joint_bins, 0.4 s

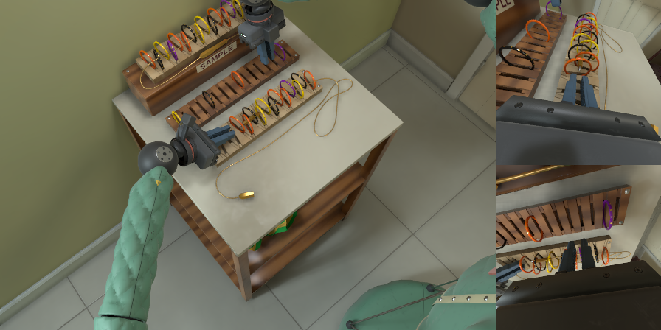R joints 99 28 -97 80 109 -96 53, 862 -89 85, -24 1 -97, -1 -100 -1, 11. L joints 79 52 -86 100 -39 48 -71, 786 117 37, -5 -90 -43, -100 5 0, 10. Torso joints 482. Camera 337 422 1017, 32 -26 -91, -67 -74 -2

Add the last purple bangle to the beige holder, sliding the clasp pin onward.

127 135 126 116 128 122 116 26 128 128 128 128 128 128 128 23 127
